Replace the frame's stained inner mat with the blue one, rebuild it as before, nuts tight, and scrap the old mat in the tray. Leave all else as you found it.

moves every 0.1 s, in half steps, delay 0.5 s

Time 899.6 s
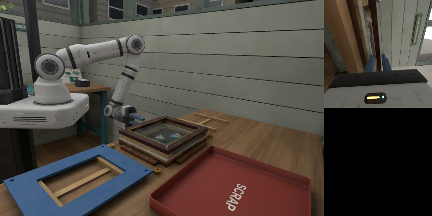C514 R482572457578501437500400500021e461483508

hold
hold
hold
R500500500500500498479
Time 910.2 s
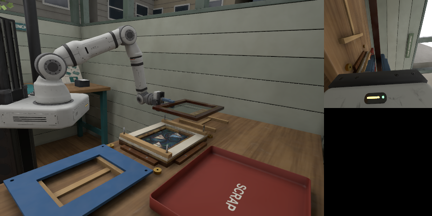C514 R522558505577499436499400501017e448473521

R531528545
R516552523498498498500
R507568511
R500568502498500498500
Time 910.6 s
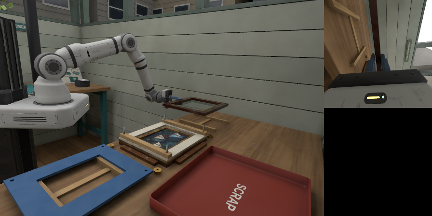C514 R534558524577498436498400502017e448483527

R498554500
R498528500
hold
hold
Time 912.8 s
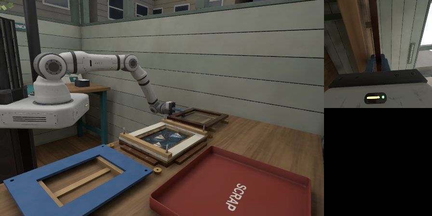C514 R539579530578497437498400502017e451507531

R498502500500500500510
R498502500500500500508
hold
hold
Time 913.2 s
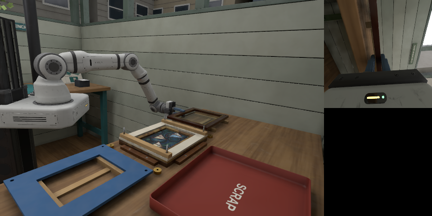C514 R539579530578499437500400501017e451505531

hold
hold
R483498513502500500500
R466498525
R460494529504500502500
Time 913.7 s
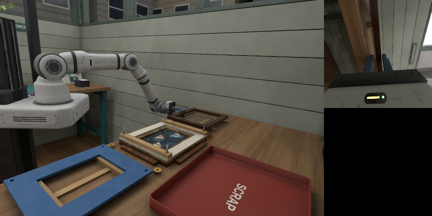C514 R538579530578499437500400501025e451505531

R463486517506500506500
R468466495509500513500
R470448472515500519500
R470436444524500530500
R466438421533500539523
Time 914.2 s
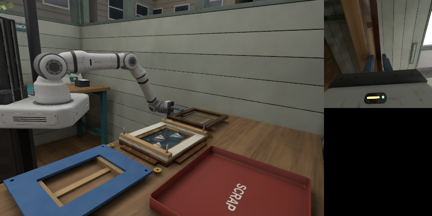C514 R535579533578500437500400500025e449504533

R465450405538502547500
R466466397542502553500
R466474395544502556500
R462474393544502554500
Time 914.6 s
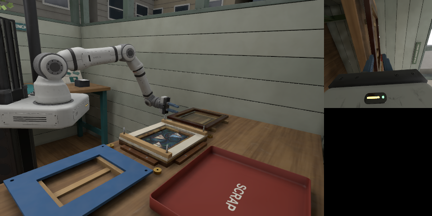C514 R527571531577514438511401491025e444481530

R456480394540500549500
R450488396537500545500
R444498399533500541500
R438504401529500536500
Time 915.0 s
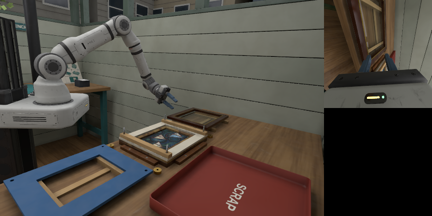C514 R521563514567550446539413469045e441456515

R434508400525500534500
R434510398525500534500
R434510400525500534500
R437508407526500532500
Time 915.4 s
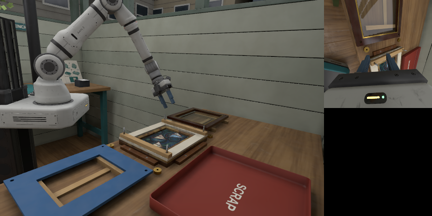C514 R511559492543584465565445447048e435436490

R448506426520498526500
R462502449515498517500
R480502474507500511500
R493500491
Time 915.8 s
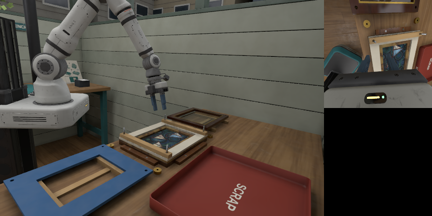C514 R498560471519597484575475439048e431429472

hold
hold
R498528500
R500558500
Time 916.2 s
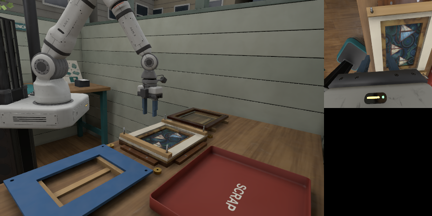C514 R487561455502600500578498437048e430429460

R500572500
R500568500
R498552500
R500536500
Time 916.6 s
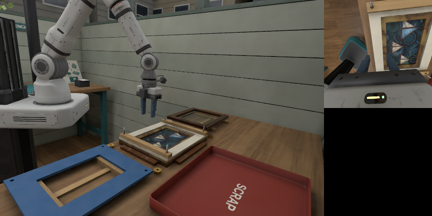C514 R486561454500600500577500437048e430429459

R500518500
hold
hold
R500500500500498500500
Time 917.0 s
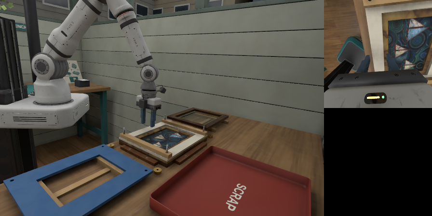C514 R486575454499600500577501437048e440436458

R500500500
hold
R498498500500500500484
hold
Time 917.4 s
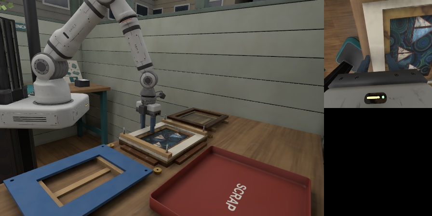C514 R486580454500600500577500437048e443439458

R500500500
hold
hold
hold
R500498500500500500493
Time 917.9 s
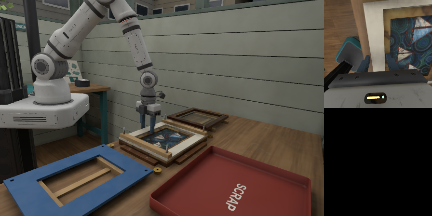C514 R486580454500600500578501437048e443439458

R500490500
R500478500
R500460500
R500444498498500498500
R500436498
R500436500
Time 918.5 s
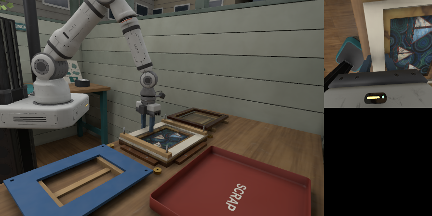C514 R486579454499600500578501437038e443438458

R500446498
R501456492
R498472478
R495486461
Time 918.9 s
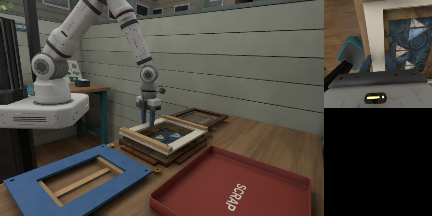C514 R486570454500600500578500437038e435432459

R493496441
R492498425
R489500413
R487500409
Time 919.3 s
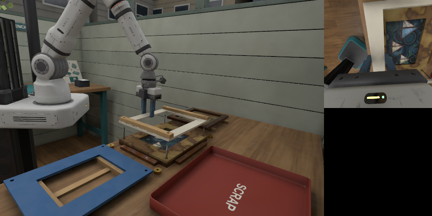C514 R486561453500600500578500437038e430428459

R487498409
R489498409
R487498409
R487500407
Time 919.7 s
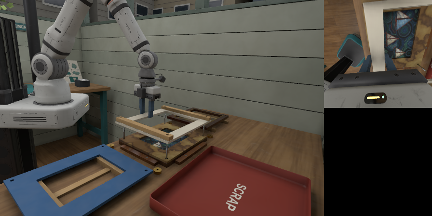C514 R484559439500600501578501437038e428428451

R487498409
R489498409
R489498409
R489500409
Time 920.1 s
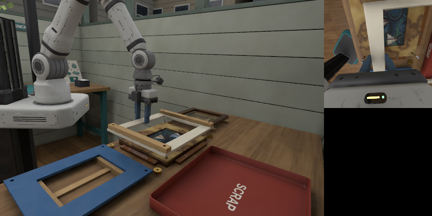C514 R482559423500600501578501437038e427429444

R487498409
R487498409
R489498407
R489500409
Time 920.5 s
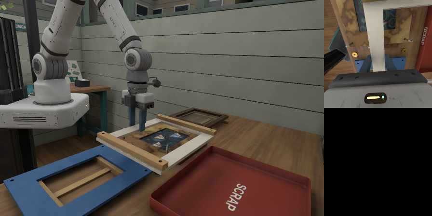C514 R479559401500600501578501437038e426432432

R489498409
R487498409
R487498409
R487498409
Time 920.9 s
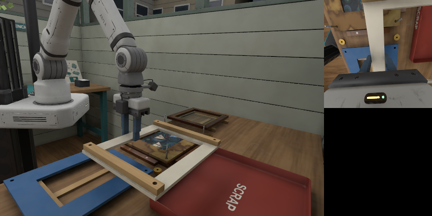C514 R476559382500600501578501437038e425436423

R489498409
R489500409
R487500409
R487500411
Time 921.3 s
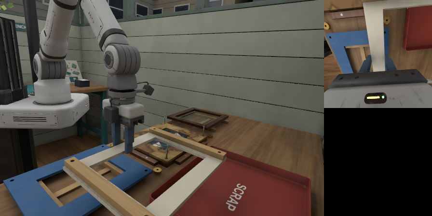C514 R474559362500600501578501437038e424442413

R487498411
R489498411
R490500421
R491506435
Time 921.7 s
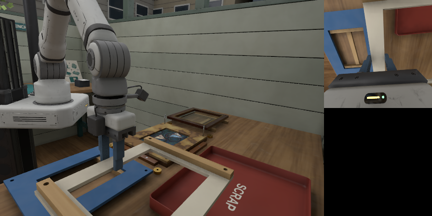C514 R472559346500600501578501437038e424448405

R494516453
R497528468
R499548484498502500500
R500564494
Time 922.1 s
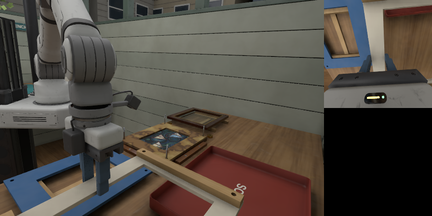C514 R469559327500600501578501437038e423458395

R500574498
R500576500
R500564500498498498500
R500546500
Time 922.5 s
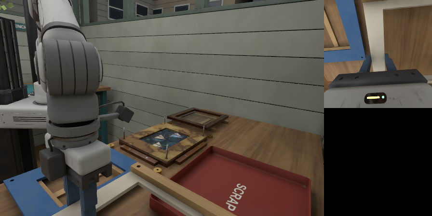C514 R468563316500600501578501437038e423468388

R500522500
hold
hold
hold
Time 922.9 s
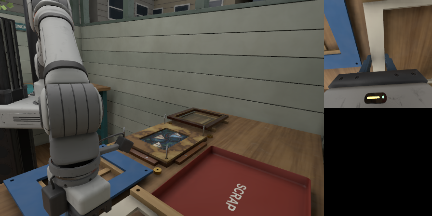C514 R468580315499600500577501437038e425478385

hold
hold
R500502500
R500506500
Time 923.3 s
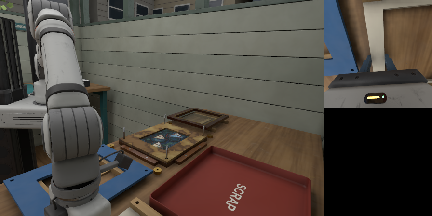C514 R468584315500600500578500437038e426479384

R500508500
R500508500
R500508500
R500498500
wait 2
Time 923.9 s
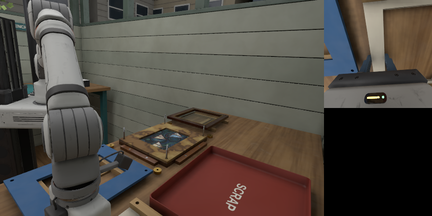C514 R468585315500600500578500437038e426480384

hold
hold
hold
R500498500500500500510
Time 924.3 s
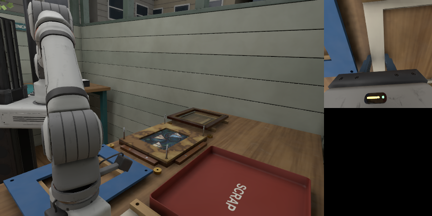C514 R468585315500600500578500437038e426480384

hold
hold
hold
hold
hold
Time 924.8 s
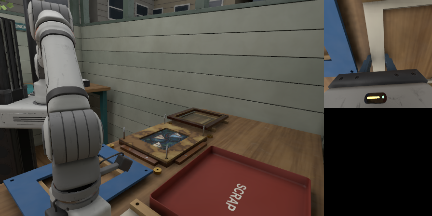C514 R468585315500600500578500437041e426480384

R500470500
R500438500
R500408500
R500398504
R503410518
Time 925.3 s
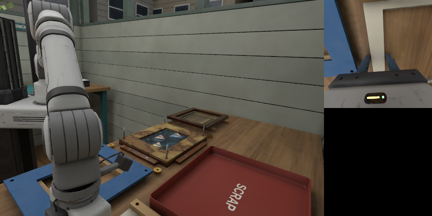C514 R468585315500600500578500437048e426480384

R505434541500500500517
R510464573
R514484597
R517496616
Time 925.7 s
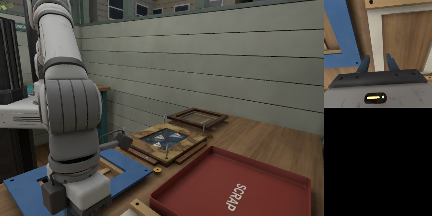C514 R468571315500600500578500437048e424474386

R518500624
R518500626
R518498626
R518498626
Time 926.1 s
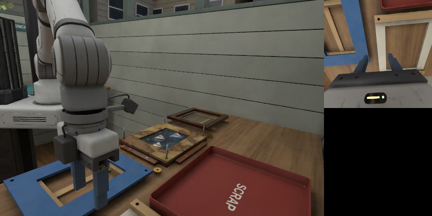C514 R470559329500600500578500437065e423456396

R518500626
R518500626
R518500626
R518500626
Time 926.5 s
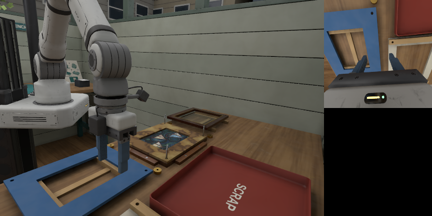C514 R473559352500600499578499437065e424446407

R518500626
R518498626
R518498628
R518500628
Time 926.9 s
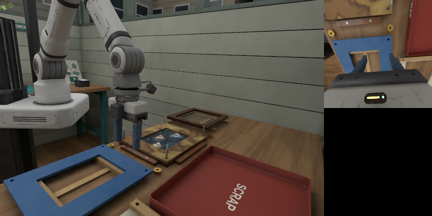C514 R477559382500600499578499437065e426436424

R520500626
R520500626
R518500624
R517504616
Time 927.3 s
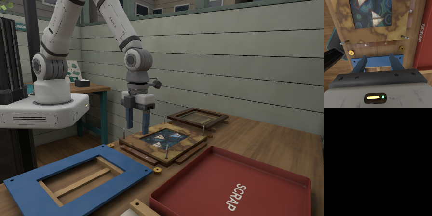C514 R481559408500600499578499437065e427431438

R516510602
R512532575
R508552547
R504564520
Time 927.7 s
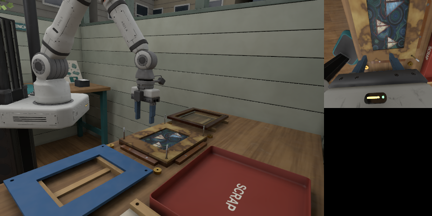C514 R484559432500600499578499437065e428429447

R502558506
R500536500
R500512500
R500500500
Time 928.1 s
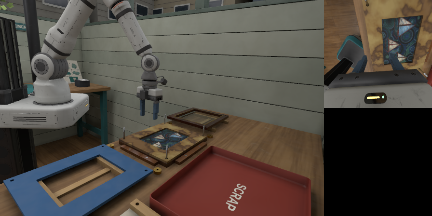C514 R487564451500600499578500437065e431430457

hold
R500502500
R500516500
R500532502
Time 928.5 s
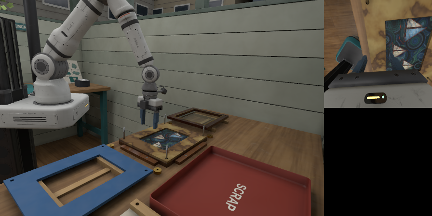C514 R488574452500600499578500437065e439436458

R500538502
R500530500
R500516500
hold
R500500500
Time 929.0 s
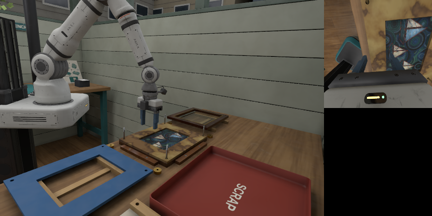C514 R488575452500600500578500437065e440436458

hold
R500500500500500500484
R500500500
hold
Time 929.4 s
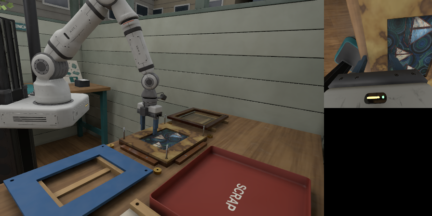C514 R488581453500600500578500437065e445440457

hold
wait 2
R500498500500500500492
R500486500
R500472500
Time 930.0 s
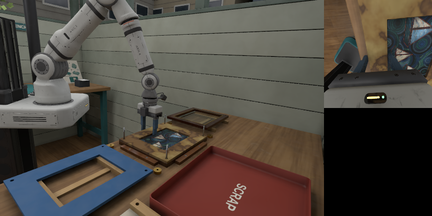C514 R488581453500600500578500437056e445440457

R500452500
R500440500
R500432500
R500434498
R504442494
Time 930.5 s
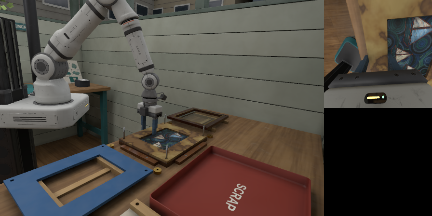C514 R488580453500600500578500437055e443439458

R509454485
R521472466
R535488443
R548498422
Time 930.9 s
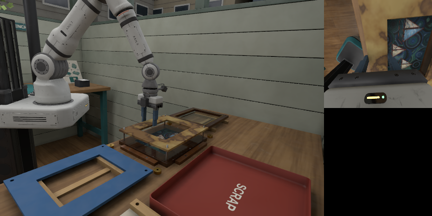C514 R488567453500600500578500437055e434431458

R557500408
R558500402
R558500402
R560500402
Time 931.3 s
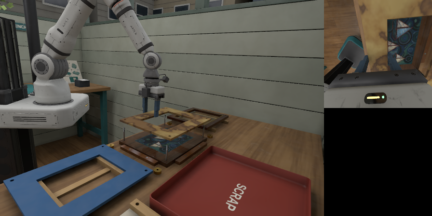C514 R491559448500600500578500437055e432430456

R560500402
R558500402
R558498402
R560498402
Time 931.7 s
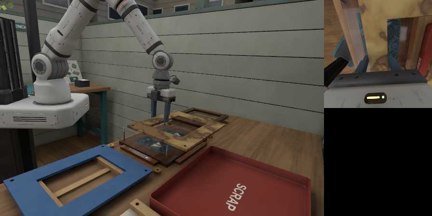C514 R501559431499600500578501437055e437435448

R560500402
R558500404
R558500406498498498500
R551502416
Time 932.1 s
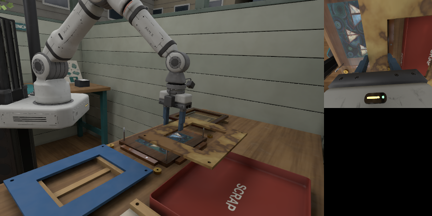C514 R515559408499600500578501437055e446448435

R544510431498498498500
R528530454
R516550475
R507558491500502498500
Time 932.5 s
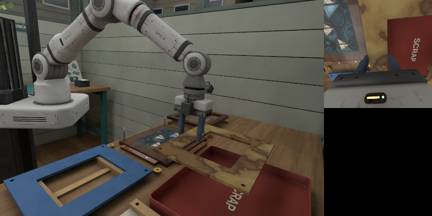C514 R527559387499600500578501437055e453464424

R502552496
R500532500
R500510500498500500500
hold
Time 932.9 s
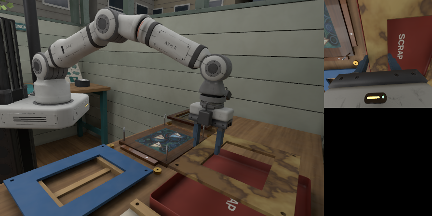C514 R534562375499600500579500438055e457476419

hold
R506510496
R511522493
R509532493
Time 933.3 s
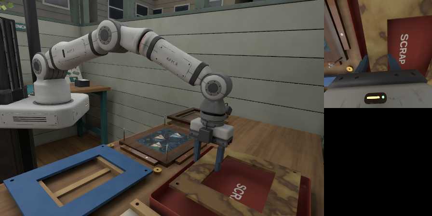C514 R535573374500600500578500438055e459483417

R504532496
R500530500
R500530500
R500518500
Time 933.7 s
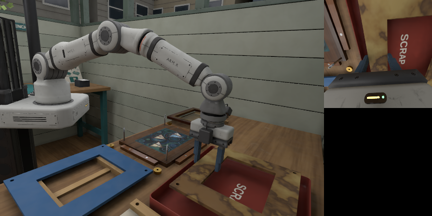C514 R536574374500600500578500438055e460487417

hold
hold
hold
R500500500
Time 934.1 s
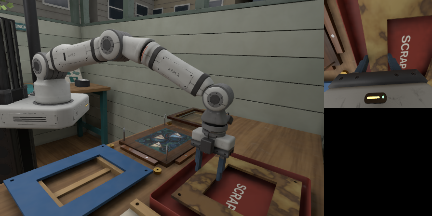C514 R537581373500600500578500438055e461492416

R500504500
R500508500
R500510500
R500508500
